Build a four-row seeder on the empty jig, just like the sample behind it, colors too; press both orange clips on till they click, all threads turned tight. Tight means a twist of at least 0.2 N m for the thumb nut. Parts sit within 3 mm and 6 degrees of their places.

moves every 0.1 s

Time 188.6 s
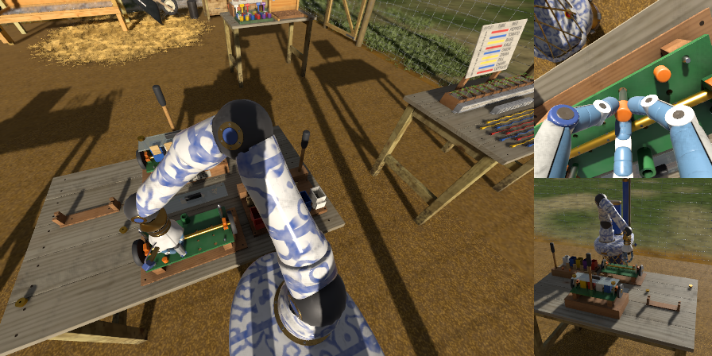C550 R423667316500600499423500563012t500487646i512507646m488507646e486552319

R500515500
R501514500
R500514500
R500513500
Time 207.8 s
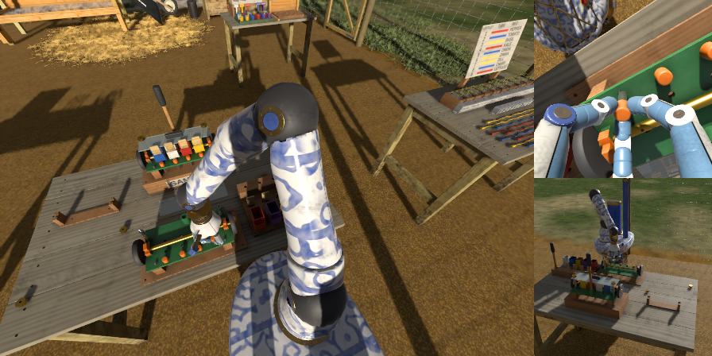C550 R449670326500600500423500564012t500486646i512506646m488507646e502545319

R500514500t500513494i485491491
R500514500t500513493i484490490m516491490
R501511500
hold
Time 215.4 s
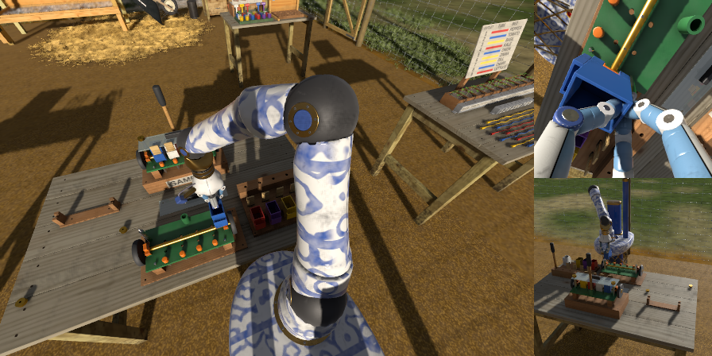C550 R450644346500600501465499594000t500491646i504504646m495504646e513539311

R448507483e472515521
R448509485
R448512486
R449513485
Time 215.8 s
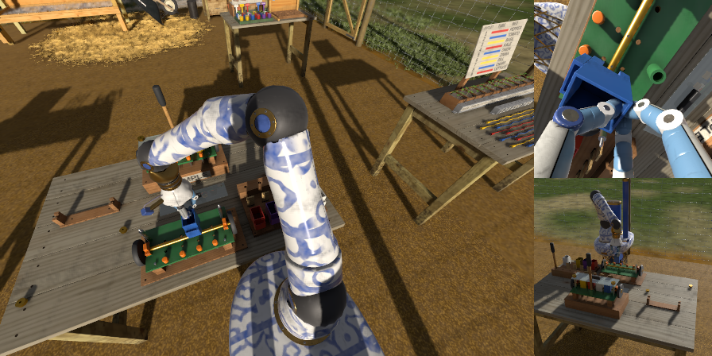C550 R428649339501600500465500594000t500491646i504504646m495504646e499546319

R450514485
R452516485
R459516486e467523506
R467514488
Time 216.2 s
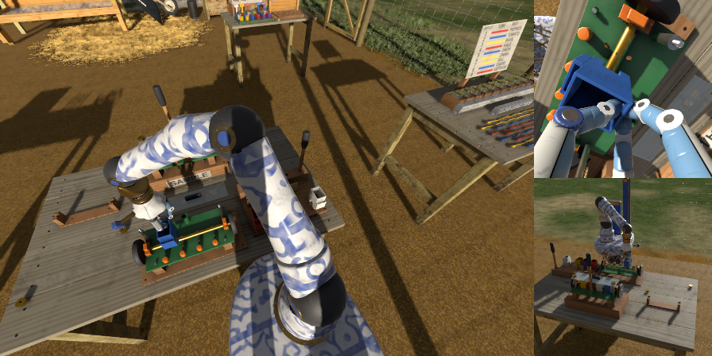C550 R410655333501600500465500594000t500491646i504504646m495504646e483556323

R476511491
R481509493
R489505496
hold
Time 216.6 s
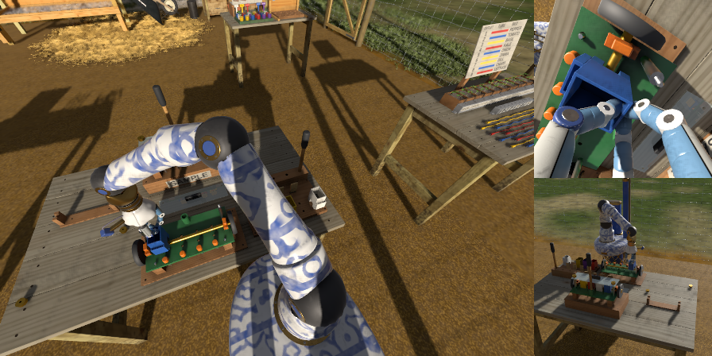C550 R403659331500600501465500594000t500491646i504504646m495504646e476561322

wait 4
R501499500
hold
hold
hold
R501501500
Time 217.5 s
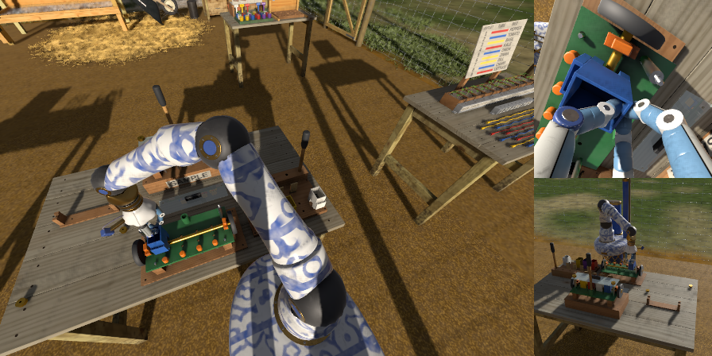C550 R403658331500600501465499594000t500491646i504504646m495504646e476561322

R501503500499498500500
R500505500498498500500
R500505500
R500505500499499500500
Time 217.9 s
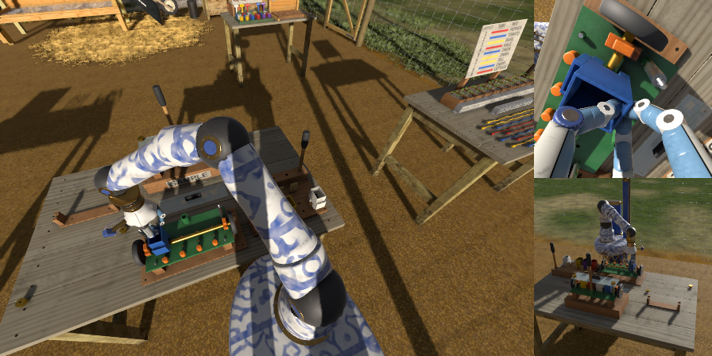C550 R403660331500600499463501593000t500491646i504504646m495504646e476562323

R500505500
R500505500
R500505500
R501504500
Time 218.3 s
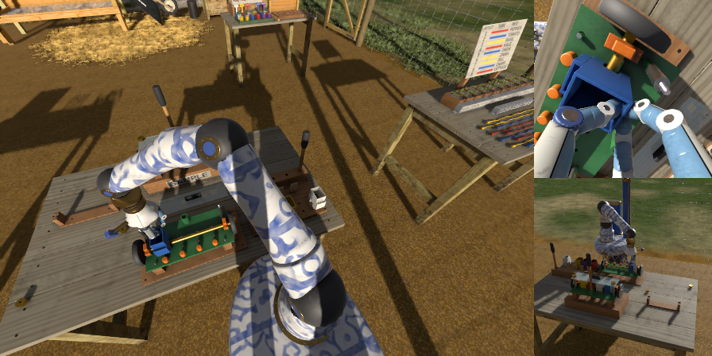C550 R403663331500600499463501593000t500491646i504504646m495504646e476563324

R501503500
hold
R500500500
hold
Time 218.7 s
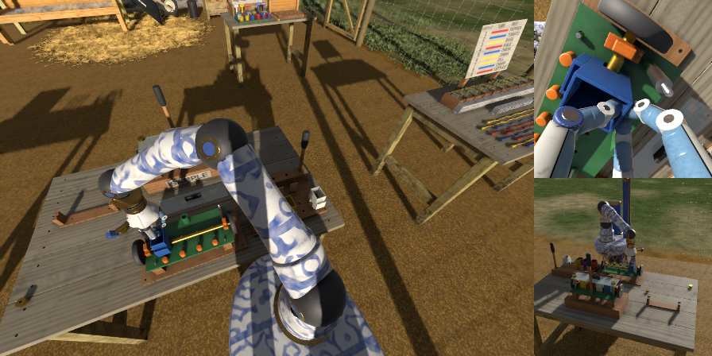C550 R403663331500600499463501593000t500491646i504504646m495504646e475564324

Rt500525484i471482473m528483474
R500501500t500511494i486492491m513492491
Rt500499500i500500501m500500501
Rt500499500i501500500m499500500
Rt500499500i501501500m499501500
Rt500499500i502501499m499501499
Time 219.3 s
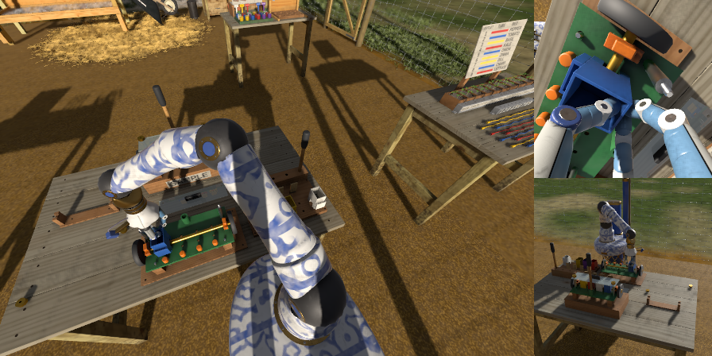C550 R403663331500600499463501593004t500488647i506505647m492505647e475564324

Rt500496499i504502499m497502499
R500491500t500489500i510505500m491504500
R501479500t500497500i504501500m498501500
R511473504t500495500i506502500m495503500
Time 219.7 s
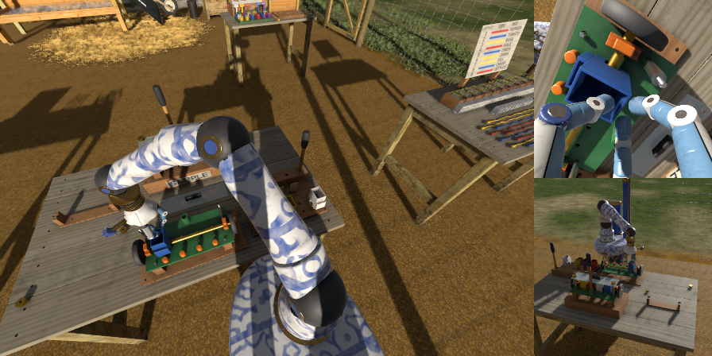C550 R404658331500600499463501593016t500482647i513508646m487508647e477562323

R523476510t500497500i506502500m495503500
R537482516500500500500t500497500e533480502
R547489520e539480502
R553493522e541480499
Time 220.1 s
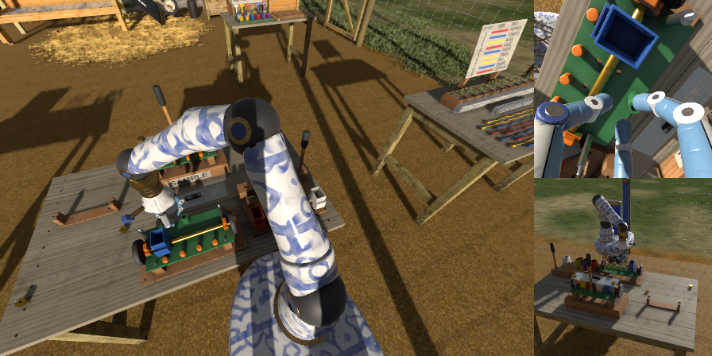C550 R420651338499600499463500593026t500479646i518510646m483511647e489553323

R554495523m499500500e539482497
R554496523500501499500e537484495
R553498523e535486494
R553499522e533488493
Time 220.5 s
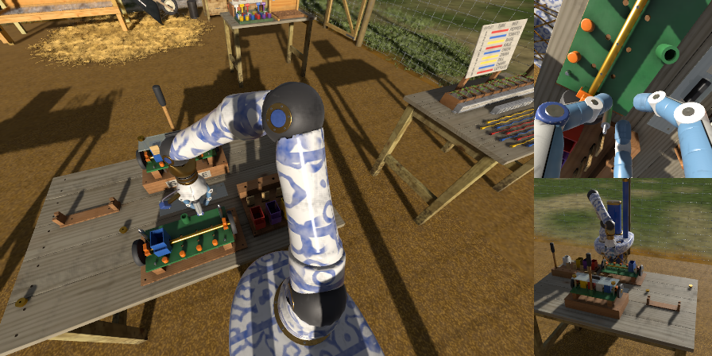C550 R442650347499600500463500593026t500479647i518510646m482511647e506546321

R554500522e531490492
R554501521e529491491
R553502520e527493491
R554504520e526495492
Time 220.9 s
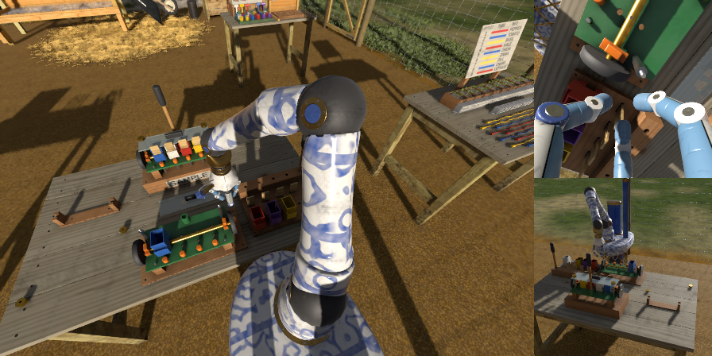C550 R465651356499600499463500593026t500479647i518510646m482511647e518542317

R554506520500501499500e524497494
R554507519e523498496
R554509519e523500497
R554510518e523502498
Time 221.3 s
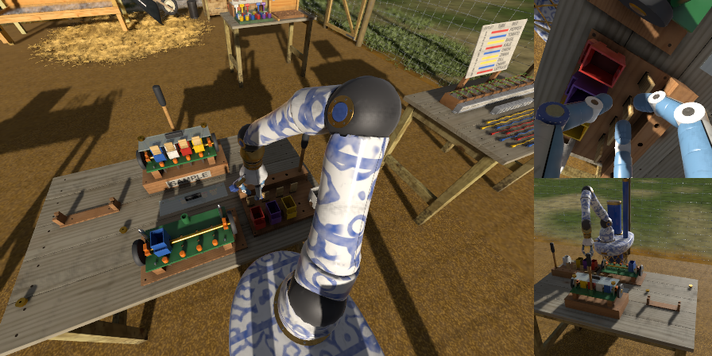C550 R488654364499600500464500593026t500479647i518510646m482511647e529541315

R554510518e523504499
R554509518e523504501
R554509518501500499500e524506502
R553510518
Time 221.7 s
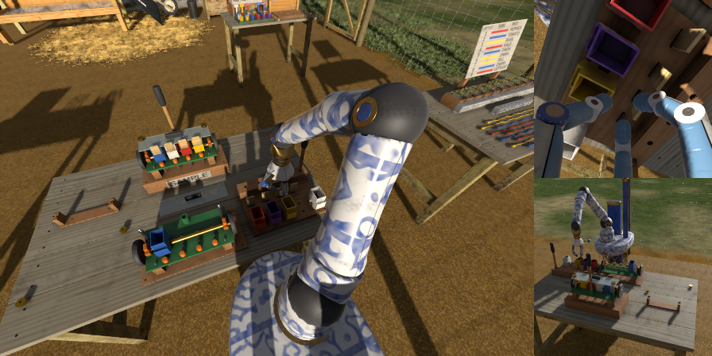C550 R511658371499600500464500593026t500479647i518510646m482511647e539543315

R554510518
R553509518
R553509518501501499500
R547508516
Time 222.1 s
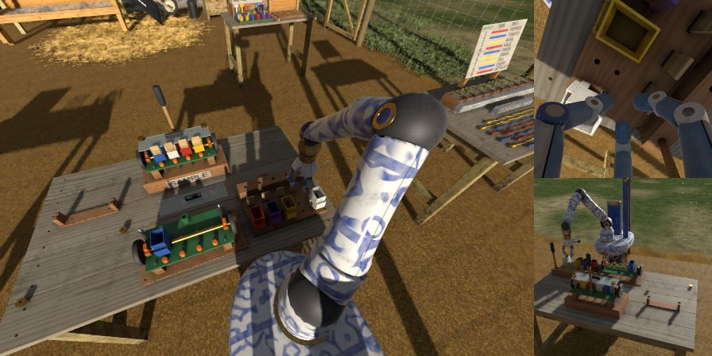C550 R533662378500600500465500594026t500479647i518510646m482511647e549548317

R540507513e521512503
R531505510
R525504508
R515503505
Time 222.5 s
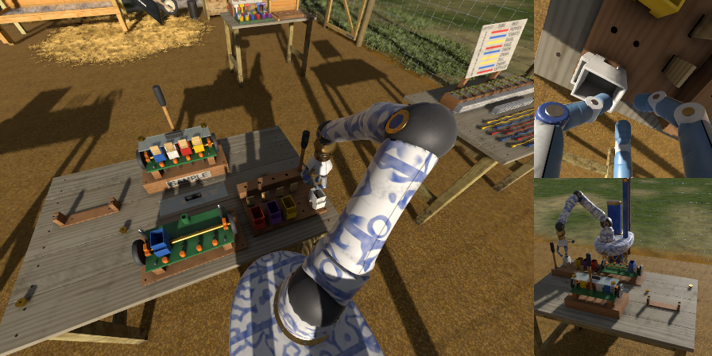C550 R546665382500600500465500594026t500479647i518510646m482511647e556552318

hold
hold
hold
hold
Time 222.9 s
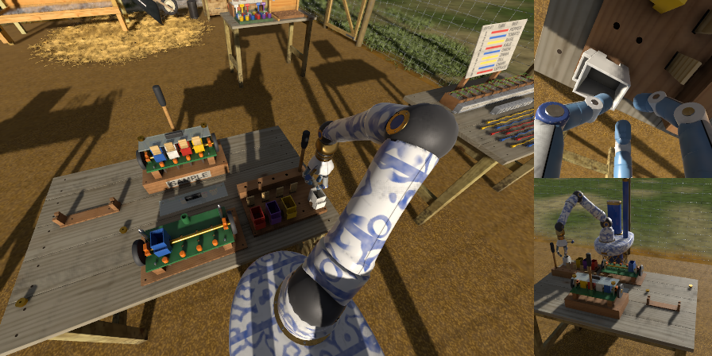C550 R546665382501600501465500594026t500479647i518510646m482511647e557553318

R500509500
R500519500500501501500t500503500i498499500m502499500
R499522500t500505500i496498500m504498500
R500518499
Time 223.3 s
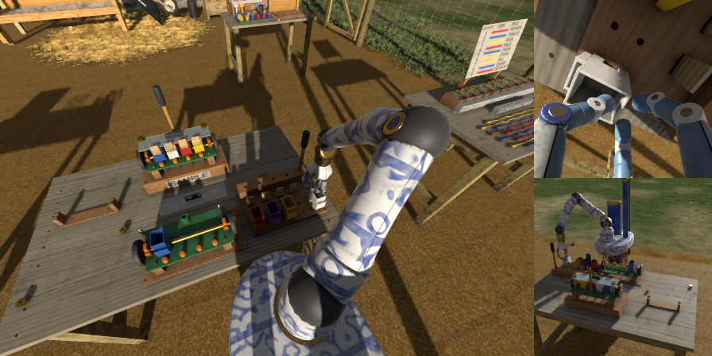C550 R546672382499600500466499594021t500482647i516509646m484509647e558556321

R500510499t500505500i496498500m504497500
R500504500t500505500i496498500m504497500
Rt500505500i496498500m504497500
Rt500505500i496498500m505498500
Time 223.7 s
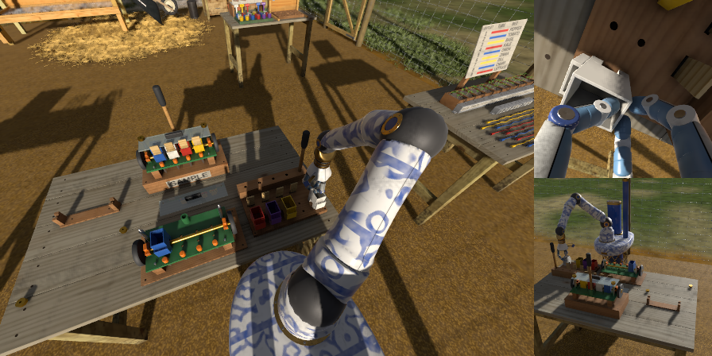C550 R546674382500600501466499594011t500488647i512507646m488506647e558557322

Rt500505500i496498500m505498500
Rt500501500i496498500m505497500
Rt500499500i496497500m505496500
Ri500500499m506496499
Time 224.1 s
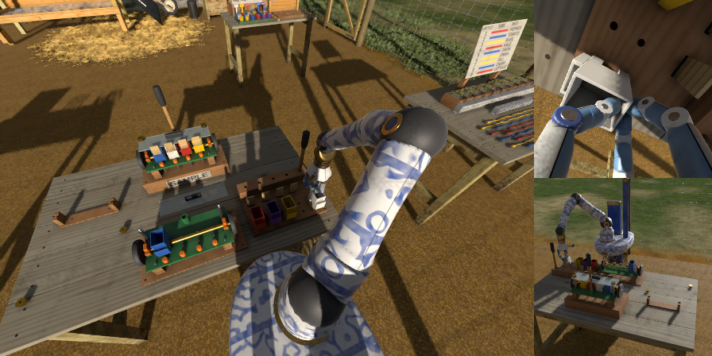C550 R546674382500600501466499594005t500488647i508505647m493505648e558557322

Rt500513494i487492492m514491491
Rt500524486i476485480m525485478
Rt500532478i467481469m532480466
Rt500530479
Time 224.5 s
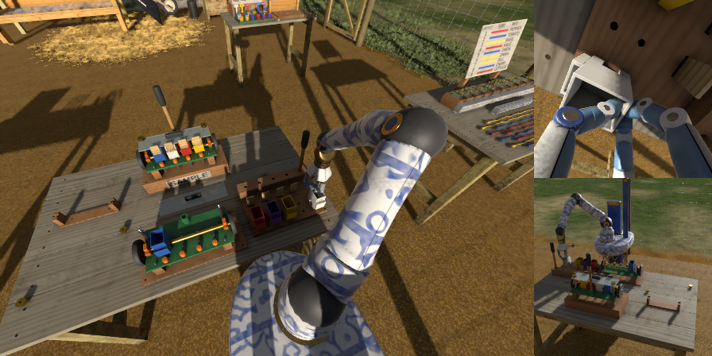C550 R546674382500600501466499594000t500491646i506504645m496504646e558557322

R500498500m530480468
R499488500m531480468
R496477498
R487467494
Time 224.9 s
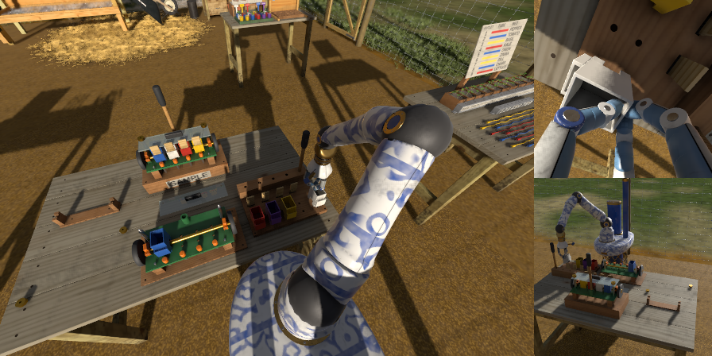C550 R545668382500600501466499594000t500492646i506504645m496504646e557554320

R475463490
R465465487e480478482
R459470484e479481483
R456474483e477483485
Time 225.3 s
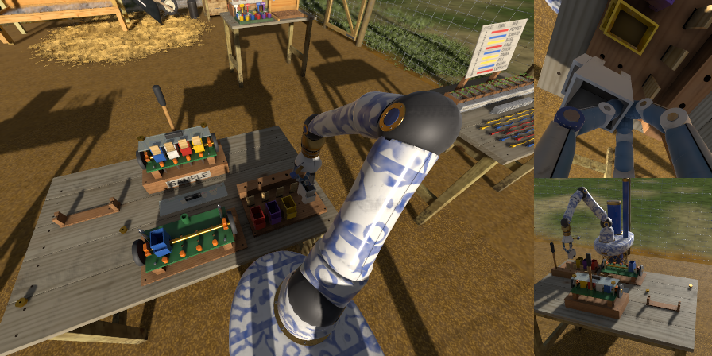C550 R530653376500600501466499594000t500492646i506504645m496504646e549545312

R454478482e476484486
R451482481e476487488
R451486480e477489490
R450489480499499500500e478492493
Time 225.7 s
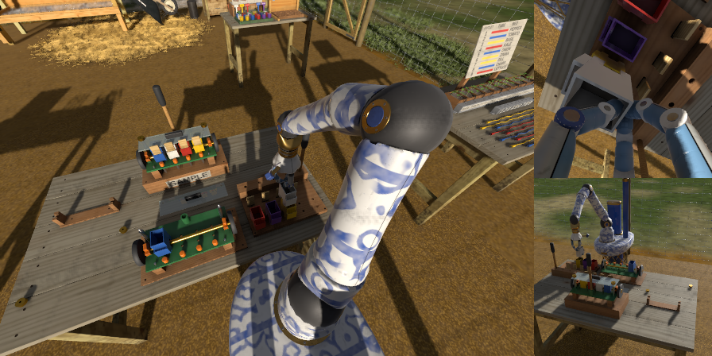C550 R510646368500600501466499594000t500492646i506504645m496504646e538539306

R450491480e480493495
R450493480
R450494479
R450495479
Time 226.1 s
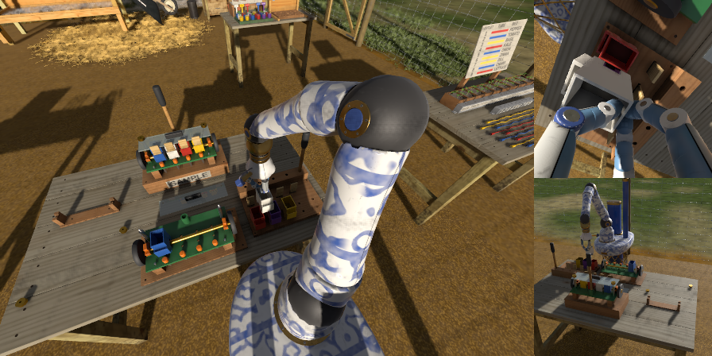C550 R489644360500600501465499594000t500492646i506504645m496504646e529536304

R450496479
R450497480
R450498481
R450500481e484507515
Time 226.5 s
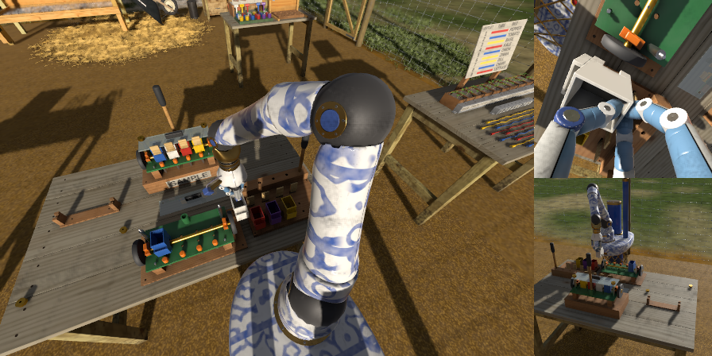C550 R467643352500600501465500594000t500492646i506504645m496504646e522537307

R449502481
R449505483
R449508485
R450511486
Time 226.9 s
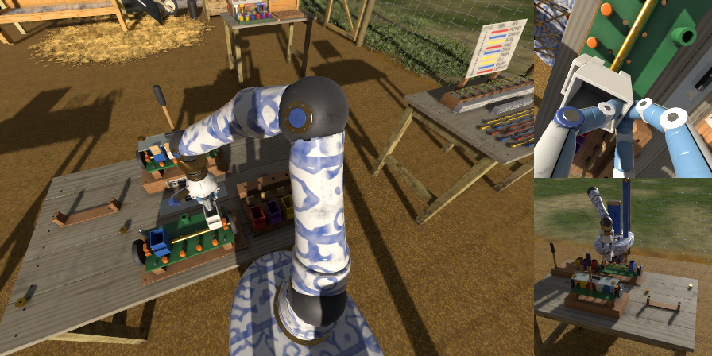C550 R446645345500600500465500594000t500492646i506504645m496504646e512541315

R450514487
R452517486e466520519
R454519486e466522516
R461518488e469519510
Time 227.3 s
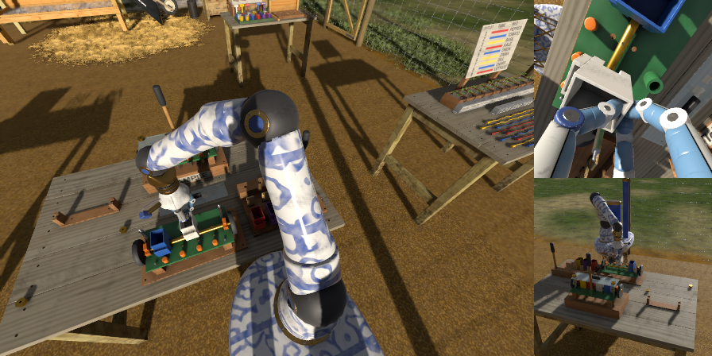C550 R428652340501600500465500594000t500492646i506504645m496504646e497550323

R469515489e474516506
R477512492
R482509493
R490505496
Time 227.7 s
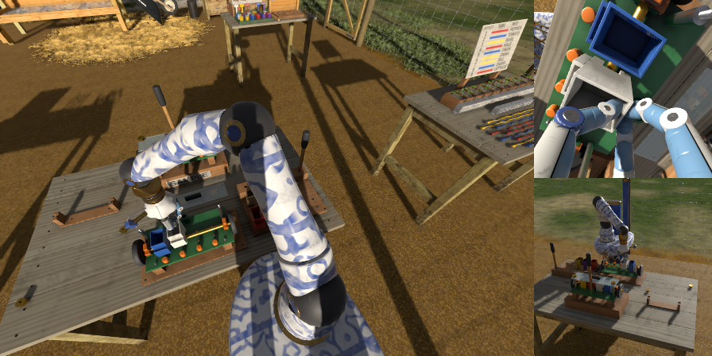C550 R416658336500600500465500594000t500492646i506504645m496504646e487556325

hold
hold
hold
R500500500
R501502500
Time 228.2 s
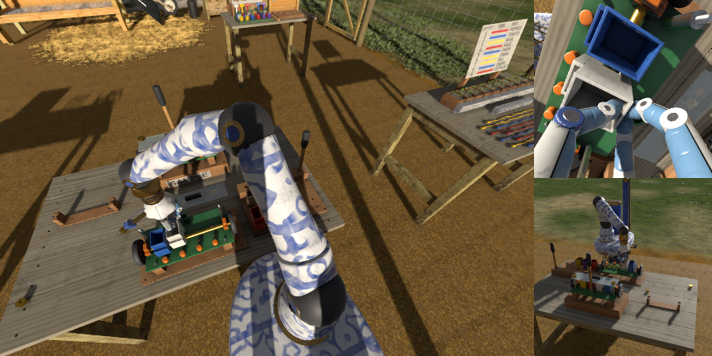C550 R416658336500600500465500594000t500492646i506504645m496504646e487556325

R501504500
R501505500499501500500
R501505500
R501505500
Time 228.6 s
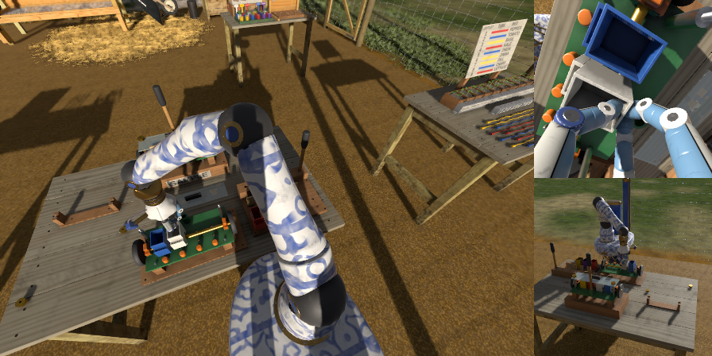C550 R416660336500600499466500594000t500492646i506504645m496504646e486557325

R501505500
R500505500
R500504500
R500504500
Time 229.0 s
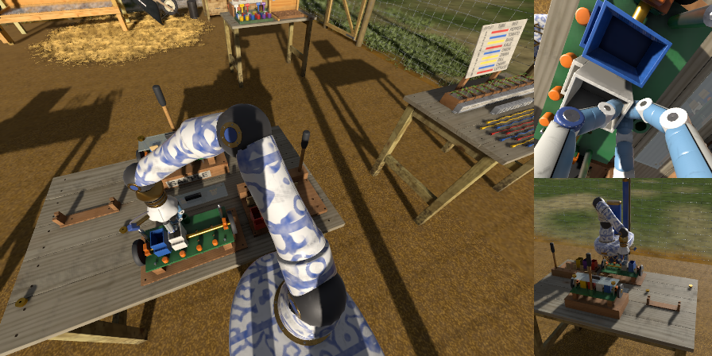C550 R416662335500600499466500594000t500492646i506504645m496504646e486558326

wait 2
Rt500527481i471482473m530481470
Rt500514492i484490489m516490488
R500501500t500499500i499500500m501500500
Ri501500500m499500500
Rt500499500i501501500m499500500
Rt500499499i501500499m499500499
